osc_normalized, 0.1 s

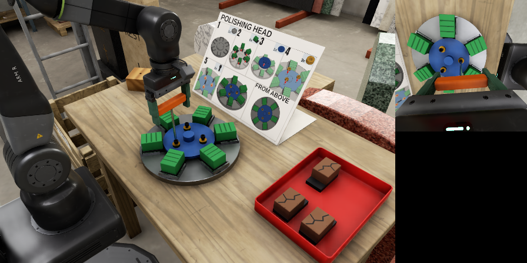R 394 -61 162, -1 -2 -100, -99 -13 1, 95. Base. Camera 67 -642 631, 44 63 -64, 79 -61 -6

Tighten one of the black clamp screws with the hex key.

[-0.001, 0.000, -0.009, 0.001, 0.006, 0.315, -0.55, 0.000, 0.000, 0.000]
